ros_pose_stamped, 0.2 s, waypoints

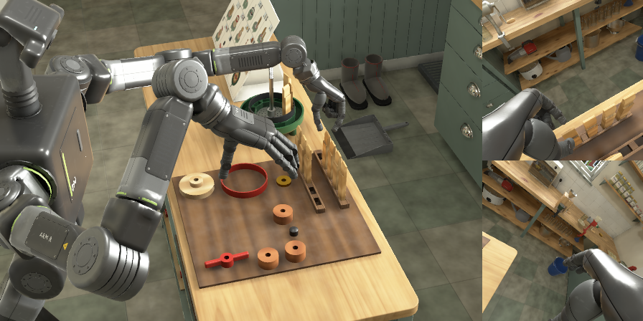R 457 -204 514, 7 -5 -100, 99 9 7, 96, tips 15 -12 123, 21 106 124, 4 106 125, -13 107 122, -28 104 102. L 620 421 154, -7 -33 -94, -97 -18 14, 13, tips 15 -27 124, 15 -66 125, 6 -43 74, -10 -40 66, -21 -39 60. Base. Camera 502 -1255 1357, -5 79 -62, 100 4 -4
right_pose: {position: {x: 0.4573, y: -0.2045, z: 0.5142}, orientation: {x: 0.674, y: 0.738, z: 0.005, w: 0.045}}
right_gripper: {position: 0.0960}
right_thumb: {thumb_x: 0.0150, thumb_y: -0.0120, thumb_z: 0.1231}
right_index: {index_x: 0.0211, index_y: 0.1056, index_z: 0.1242}
right_middle: {middle_x: 0.0040, middle_y: 0.1063, middle_z: 0.1253}
right_ring: {ring_x: -0.0125, ring_y: 0.1067, ring_z: 0.1216}
right_little: {little_x: -0.0281, little_y: 0.1044, little_z: 0.1022}
left_pose: {position: {x: 0.6204, y: 0.4214, z: 0.1542}, orientation: {x: 0.763, y: -0.623, z: 0.077, w: 0.153}}
left_gripper: {position: 0.0129}
left_thumb: {thumb_x: 0.0146, thumb_y: -0.0270, thumb_z: 0.1240}
left_index: {index_x: 0.0152, index_y: -0.0664, index_z: 0.1254}
left_middle: {middle_x: 0.0062, middle_y: -0.0434, middle_z: 0.0739}
left_ring: {ring_x: -0.0097, ring_y: -0.0404, ring_z: 0.0661}
left_little: {little_x: -0.0212, little_y: -0.0387, little_z: 0.0596}
base: {forward: 0.0000, left: 0.0000, turn_left: 0.000}

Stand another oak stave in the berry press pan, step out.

right_pose: {position: {x: 0.4574, y: -0.2044, z: 0.5140}, orientation: {x: 0.673, y: 0.738, z: 0.005, w: 0.045}}
left_pose: {position: {x: 0.6202, y: 0.4216, z: 0.1345}, orientation: {x: 0.763, y: -0.623, z: 0.076, w: 0.153}}
left_gripper: {position: 0.0072}
left_thumb: {thumb_x: 0.0146, thumb_y: -0.0309, thumb_z: 0.1240}
left_index: {index_x: 0.0152, index_y: -0.0616, index_z: 0.1254}
left_middle: {middle_x: 0.0058, middle_y: -0.0428, middle_z: 0.0735}
left_ring: {ring_x: -0.0097, ring_y: -0.0404, ring_z: 0.0662}
left_little: {little_x: -0.0207, little_y: -0.0388, little_z: 0.0590}
base: {forward: 0.0000, left: -0.0001, turn_left: 0.000}
